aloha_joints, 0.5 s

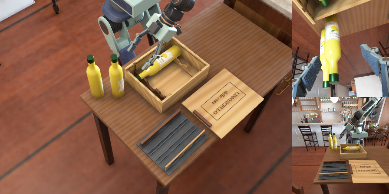R joints -37 37 -73 119 -5 38 73, 364 -313 239, -16 -62 -77, 98 -15 -8, 90. Torso joints 367. Base. Camera 997 -876 1287, -39 37 -85, 68 73 1
[-0.653, 0.653, -1.273, 2.076, -0.089, 0.661, 1.272, 0.65, 0.367, 0.000, 0.000, 0.000]

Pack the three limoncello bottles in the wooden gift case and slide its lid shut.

[-0.609, 0.868, -1.230, 2.090, 0.029, 0.622, 1.488, 0.65, 0.367, 0.000, 0.000, 0.000]
